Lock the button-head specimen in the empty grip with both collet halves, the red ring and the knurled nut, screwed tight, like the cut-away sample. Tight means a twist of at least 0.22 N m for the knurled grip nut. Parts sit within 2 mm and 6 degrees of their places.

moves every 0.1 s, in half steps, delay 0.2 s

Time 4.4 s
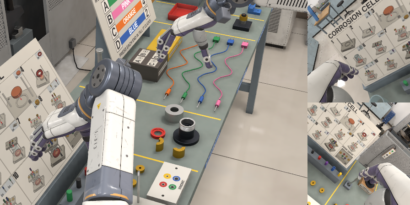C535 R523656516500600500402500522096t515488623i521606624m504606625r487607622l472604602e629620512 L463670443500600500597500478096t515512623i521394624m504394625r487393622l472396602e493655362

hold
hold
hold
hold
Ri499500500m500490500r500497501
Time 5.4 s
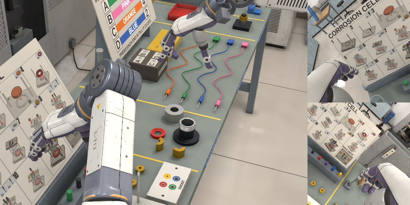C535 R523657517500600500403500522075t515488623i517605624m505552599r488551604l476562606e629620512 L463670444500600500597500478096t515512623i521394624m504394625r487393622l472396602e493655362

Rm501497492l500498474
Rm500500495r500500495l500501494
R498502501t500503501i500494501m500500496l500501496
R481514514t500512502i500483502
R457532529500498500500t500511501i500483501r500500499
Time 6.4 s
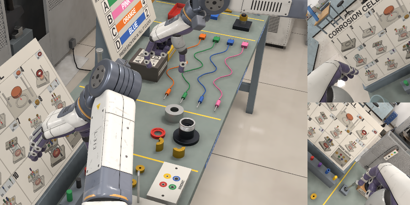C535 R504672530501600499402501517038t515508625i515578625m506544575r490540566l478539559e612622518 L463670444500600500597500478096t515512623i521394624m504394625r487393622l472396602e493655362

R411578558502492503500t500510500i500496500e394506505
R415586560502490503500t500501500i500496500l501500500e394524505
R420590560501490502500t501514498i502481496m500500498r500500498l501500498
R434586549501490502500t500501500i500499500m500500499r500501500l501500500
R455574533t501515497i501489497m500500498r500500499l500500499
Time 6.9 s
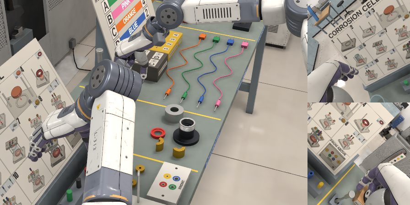C535 R485690544501600499401501510022t515519624i516568625m506543574r490540566l479539559e585625519 L463670444500600500597500478096t515512623i521394624m504394625r487393622l472396602e493655362

R476548518502496503500t499498501i498510502m500500501r500500501l500500501
R490522506i499507501
R498504501
Rt500497500
hold
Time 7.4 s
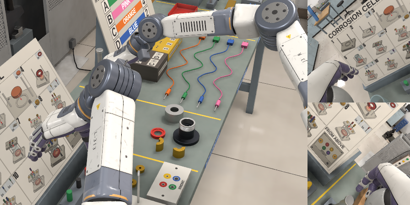C535 R479701549500600500400500507020t515522625i515572625m506543574r490540566l479539559e576632520 L463670444500600500597500478096t515512623i521394624m504394625r487393622l472396602e493655362

R500502500
R498518501
R498532501
R499538503
R499532503
R500518500
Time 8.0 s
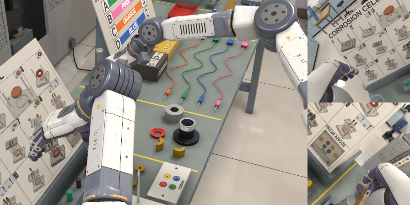C535 R478705549500600500400500507021t515521624i515572625m506543574r490540566l479539559e575635520 L463670444500600500597500478096t515512623i521394624m504394625r487393622l472396602e493655362

hold
R502500499
hold
hold
Rt500505500i500495500
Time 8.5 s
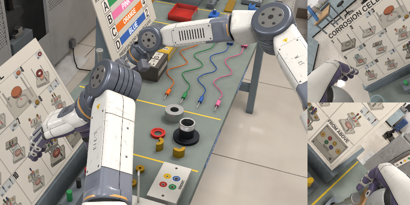C535 R478709549500600500400500507021t515521624i515572625m506543574r490540566l479539559e575636520 L463670444500600500597500478096t515512623i521394624m504394625r487393622l472396602e493655362

hold
Rt500505500i500495500
Rt500504500i500495500
Rt500504500i500495500
Rt500504500i500495500
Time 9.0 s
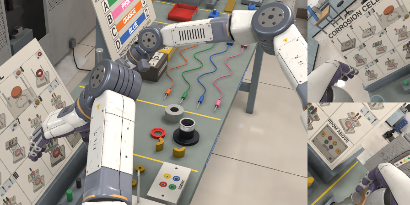C535 R479709549500600500400500507012t515528624i515566626m506543574r490540566l479539559e575636520 L463670444500600500597500478096t515512623i521394624m504394625r487393622l472396602e493655362

Rt500504500i500495500
Rt499500500i500498500
Rt500505499i501494498m500500499r500500499
Rt501511497i502489496m500500497r500500497l500500497
Rt501515495i502486495
Ri502488496m500500497r500500497l501500497
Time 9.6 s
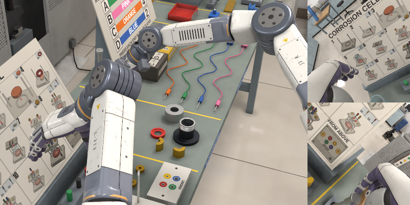C535 R479709549500600500400500507008t515529624i516562625m506544573r490540565l479539559e575636520 L463670444500600500597500478096t515512623i521394624m504394625r487393622l472396602e493655362

R500496500t501515496i502487496m500500497r500500497l501501498
R500488500m500500497r500500497l501501498
R500476500t502514496m500500497r500500497l500500498
R500466500m500500497r500500497l500500498
R499458498
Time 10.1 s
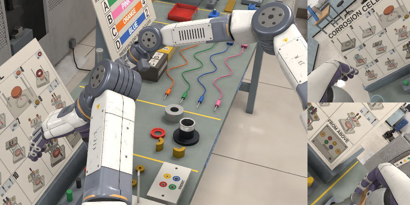C535 R479707549500600500400500507007t515531624i516562625m506544568r490540560l479540554e575635520 L463670444500600500597500478096t515512623i521394624m504394625r487393622l472396602e493655362

R500458500m500500497r500501498l500501498
R500466500
R500484500499500498500m500500497r500501498l500501498
hold
hold
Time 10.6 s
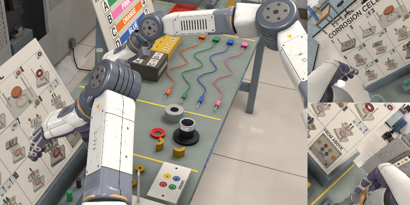C535 R479699549500600500400500507007t515531624i516562625m507544565r490541558l479541552e576632520 L463670444500600500597500478096t515512623i521394624m504394625r487393622l472396602e493655362

Rm500501499r499502499
R504496500
R521490499500498500500
R544480498500494500500
R574468498500492500500e582494514
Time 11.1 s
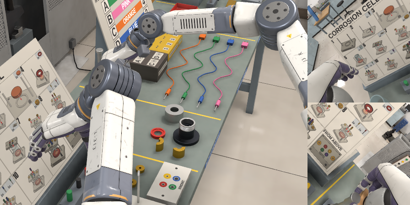C535 R479698549500600500400500507008t515531624i516562625m507545563r490542556l478541551e578632520 L463670444500600500597500478096t515512623i521394624m504394625r487393622l472396602e493655362

R598460498500490500500e607504516
R612460498500490500500e625538518
R619464501500488500500e630598519
R620472507499490498500e611654515
R622480513499492498500
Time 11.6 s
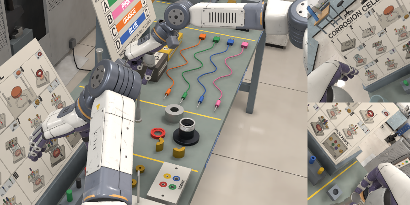C535 R501690548500600501400500499008t515531624i516562625m507545563r490543556l478541551e605640525 L463670444500600500597500478096t515512623i521394624m504394625r487393622l472396602e493655362

R612498517499492498500
R598516516499490498500
R571532515
R541542509500496496500
R518544505
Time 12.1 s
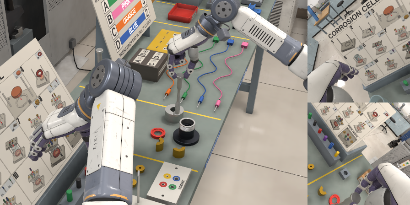C535 R527689552498600500400499491008t515531624i516562625m507545563r490543556l478541551e616678522 L463670444500600500597500478096t515512623i521394624m504394625r487393622l472396602e493655362

R506542501499498498500
R502526499
R502512499
hold
hold
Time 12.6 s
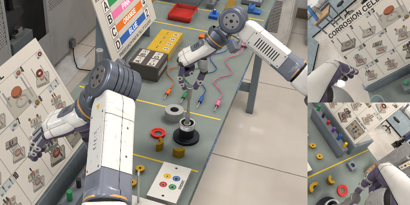C535 R531699552500600500401500490008t515531624i516562625m507545563r490543556l478541551e618684520 L463670444500600500597500478096t515512623i521394624m504394625r487393622l472396602e493655362

R498504501
R498508501
R498508501
hold
hold
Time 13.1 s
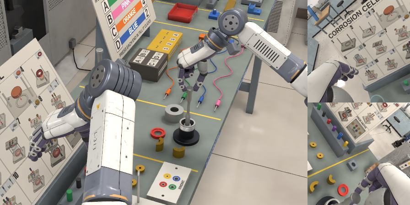C535 R531700553500600500401500490008t515531624i516562625m507545563r490543556l478541551e618684519 L463670444500600500597500478096t515512623i521394624m504394625r487393622l472396602e493655362

hold
R502504499
R502508499
hold
R502502499
hold
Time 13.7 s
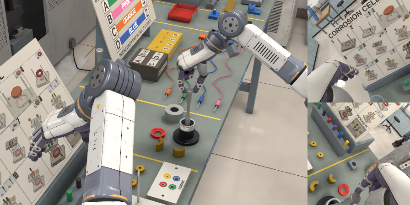C535 R531701553500600500401500490008t515531624i516562625m507545563r490543556l478541551e618685519 L463670444500600500597500478096t515512623i521394624m504394625r487393622l472396602e493655362

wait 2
Rt501507498i501493498
R500498500t500499500i500499500
R500496500t500498500i500502500
R500492500t500496500i500504500
R501476497500496500500t500490500i500511500m500500502r500499502l500499501
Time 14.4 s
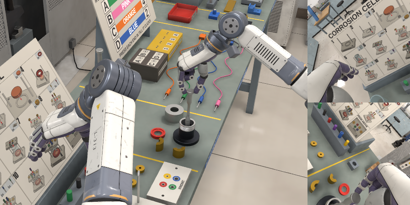C535 R531701552500600500401500490011t515528624i516564626m507545563r490543556l478541551e618685519 L463670444500600500597500478096t515512623i521394624m504394625r487393622l472396602e493655362

R500462493499488498500t500487500i500514500m500499507r500497503l501497503
R503458479494468499500t500490500i500510500m500498508r500498506l500498505
R505466464491446496500t500495500m500499507r500499504l500499503
R507482458487428494500t500499500i499501500m500500505r500500503l500500502e482428521
R508496460486420492500r500500502l500501503e482394523
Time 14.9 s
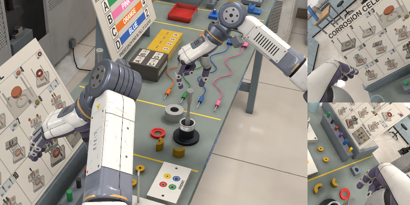C535 R532693548501600497405500469029t515516624i516577626m507543570r490540561l478539555e616678522 L463670444500600500597500478096t515512623i521394624m504394625r487393622l472396602e493655362

R510506468487422491500m500500502r500500502
R513512475489428490500r500500502e463324509
R513516483491432489500r500500502l501500501
R506524480491428486500r500500502
R504528481493424488500r500500502l501500501
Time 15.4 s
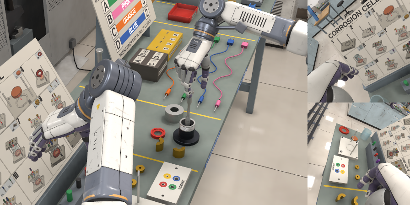C535 R535694540514599492443501418029t515516624i515577626m507543574r490540564l478540558e608644525 L463670444500600500597500478096t515512623i521394624m504394625r487393622l472396602e493655362

R508532483494422487500l500499501
R511534484497418483500e403470485
R510534482501416483500e408472482
R504536481502416485500e422480481
R498538482504416483500e430486478
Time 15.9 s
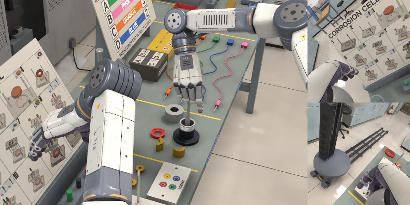C535 R538702536529596504510501400029t515516624i515577626m507543574r490540566l478539559e584632522 L463670444500600500597500478096t515512623i521394624m504394625r487393622l472396602e493655362

R493540485507416484500e434488478
R489542486509416487500e443488477
R487544487510418489500e449486475
R484544486512420490500e452490476
R478546488514420491500e455492477
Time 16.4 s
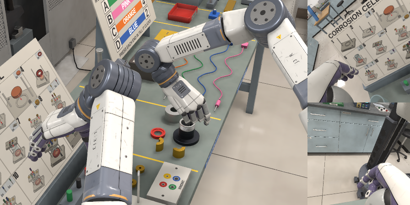C535 R536714533526590534579500439029t515516624i515577626m507543574r490540566l478539559e568629516 L463670444500600500597500478096t515512623i521394624m504394625r487393622l472396602e493655362

R474546488515420493500e463500483
R473548491514422496500
R473548491513426499500
R475548494512436500500
R482546495508454502500
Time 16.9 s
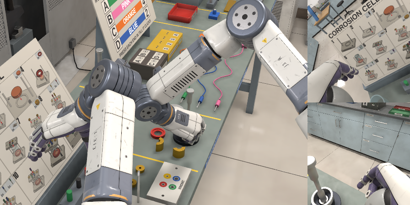C535 R528726532499584555600500502029t515516624i515577626m507543574r490540566l478539559e558629511 L463670444500600500597500478096t515512623i521394624m504394625r487393622l472396602e493655362

R489538497506472501500
R497522499
R498506501500496500500
R500500500
hold
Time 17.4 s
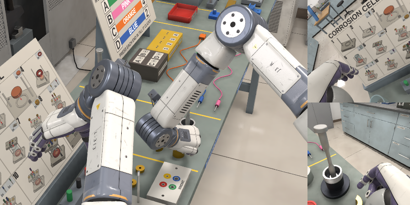C535 R526732531489582557598500520029t515516624i515577626m507543574r490540566l478539559e553631509 L463670444500600500597500478096t515512623i521394624m504394625r487393622l472396602e493655362

hold
R500510500
R500524500
R500532500
R500528500
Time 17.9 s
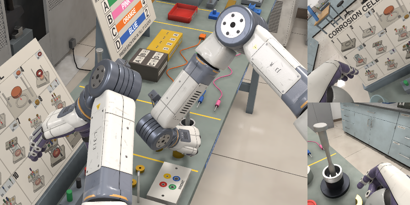C535 R526734531489582556598500520029t515516624i515577626m507543574r490540566l478539559e553633509 L463670444500600500597500478096t515512623i521394624m504394625r487393622l472396602e493655362

R500518500
hold
hold
Rt500502500i500497500
Rt500505500i500494500
hold
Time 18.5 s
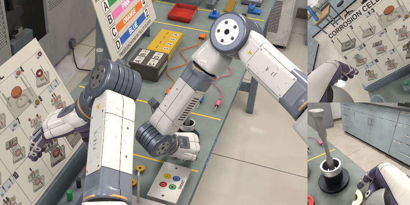C535 R526738531489582556598500520029t515516624i515577626m507543574r490540566l478539559e551635509 L463670444500600500597500478096t515512623i521394624m504394625r487393622l472396602e493655362

Rt500505500i500494500
Rt500504500i500494500
Rt500504500i500494500
Rt500501500i500499500
R500494500t500504499i501494498
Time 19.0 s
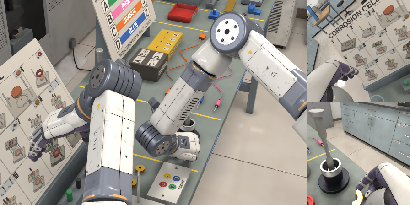C535 R526738531489582556598500520019t515522625i515569626m507543574r490540566l478539559e551635509 L463670444500600500597500478096t515512623i521394624m504394625r487393622l472396602e493655362

R500486500t501510498i502489497m500500497r500500497l501501498
R500476500t501515497i502485496
R502468499m500500497r500500497l501501497
R501472497t501515497m500500497r500500497
R500484500i502486497m500500497r500500497l500500498
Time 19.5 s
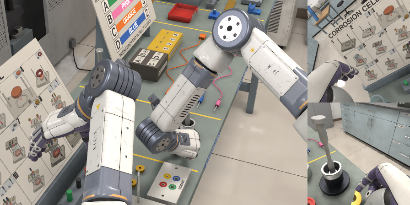C535 R526733531488582556598500520017t515523624i515567625m507543571r490540563l479540557e553632509 L463670444500600500597500478096t515512623i521394624m504394625r487393622l472396602e493655362

Rm500500497r500500497l500500498
Rm500500497r500500497l500500498
hold
R501494502500504500500m500500497r500501497l500501498
R503478508498516501500
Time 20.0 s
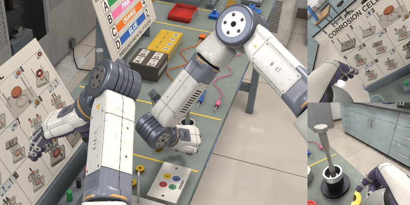C535 R526732531489582556598500520017t515524624i515567626m507543566r490540559l479540554e554631509 L463670444500600500597500478096t515512623i521394624m504394625r487393622l472396602e493655362

R502458518494530502500
R504444528490548499500t502515496m500501498r500501499l500501498
R505442537488558500500
R508448550488558503500
R512464556489548502500t502514497i502486496m500501499r499501499
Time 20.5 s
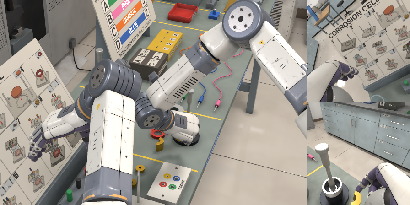C535 R527720537508586551599501484017t515524624i515567626m507544563r490541557l478542551e558629512 L463670444500600500597500478096t515512623i521394624m504394625r487393622l472396602e493655362

R515482557496530500500
R513498546
R509502525500502500500
hold
hold
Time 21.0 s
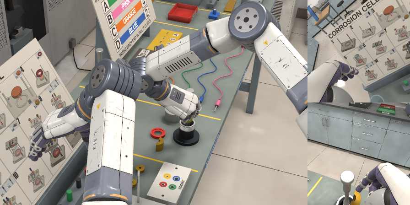C535 R530718548516588545594500467017t516524624i515567626m507545562r489542556l478542551e562632514 L463670444500600500597500478096t515512623i521394624m504394625r487393622l472396602e493655362

hold
R500502504497498499500
R501506509494498499500
R502512506494500499500
R501516502
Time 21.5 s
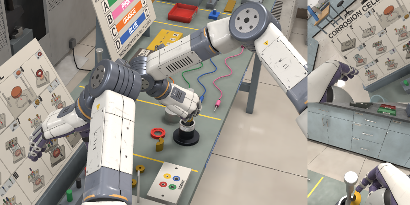C535 R531718549516589543595499467017t516524624i515567625m507545562r489542556l478542551e562633515 L463670444500600500597500478096t515512623i521394624m504394625r487393622l472396602e493655362

R500516504
R502512506
R500512504
R501510502
R500510500
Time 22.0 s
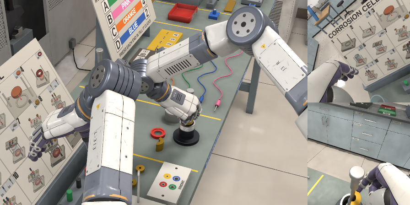C535 R531722550516589543594499467017t516524624i515567625m507545562r489542556l478542551e560635515 L463670444500600500597500478096t515512623i521394624m504394625r487393622l472396602e493655362

R500506500
R499504498
hold
R500500500
hold
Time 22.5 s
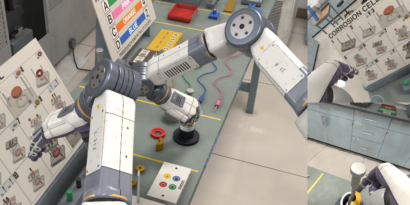C535 R531723550516589543594499467017t516524624i515567625m507545562r489542556l478542551e560636515 L463670444500600500597500478096t515512623i521394624m504394625r487393622l472396602e493655362

hold
R500508500
R500516500
R500518500e490504495
R499514498e489500493
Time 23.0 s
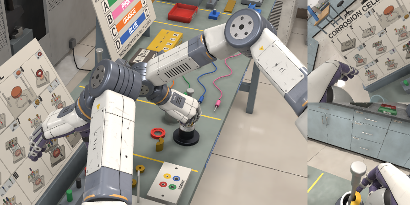C535 R531726550516589543594499467017t516524624i515567625m507545562r489542556l478542551e559637515 L463670444500600500597500478096t515512623i521394624m504394625r487393622l472396602e493655362

hold
hold
R500500500
hold
hold
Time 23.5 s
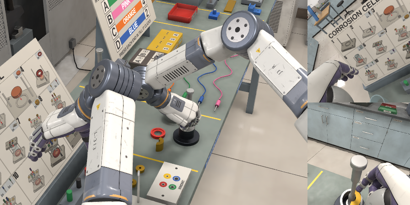C535 R531727550516589543594499467017t516524624i515567625m507545562r489542556l478542551e558637514 L463670444500600500597500478096t515512623i521394624m504394625r487393622l472396602e493655362

Rt500507498i501493498
R500498500t500499500i500499500
Rt500498500i500502500
R499494498t500496500i500504500
R495476492498504501500t500492500i500510500m500499503r500499502l500499501
R489456483497512502500m500499506r501497503l500500503
R482446478490532506500t500497500i500506500r500499506l500499503
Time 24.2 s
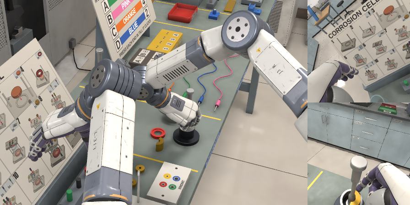C535 R531725549516589542594499466024t516519624i515572626m507545563r490542556l478542551e558636514 L463670444500600500597500478096t515512623i521394624m504394625r487393622l472396602e493655362

R477446479484552508500i500501500m499500506l501498506
R473452479480568513500m499500506r500500503
R473462479482578516500t499501500r500500502l500500503e498516504
R473472477486584516500m500500503r500500502l500500502e500512504
R475478475491586513500r500500502e514508508
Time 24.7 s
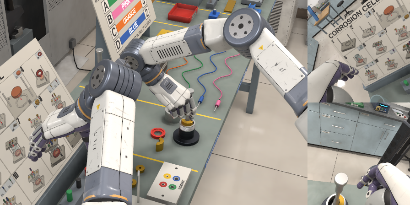C535 R525713543523595521569500427030t515516624i515577626m506544572r490540563l478540558e559637514 L463670444500600500597500478096t515512623i521394624m504394625r487393622l472396602e493655362

R478486473495588510500m500500501r500500502e535506518
R480494472496590509500r500500502e555498524
R482500471498590508500l501500501e569490527
R484504470500590507500
R485508469500590504500e599498530
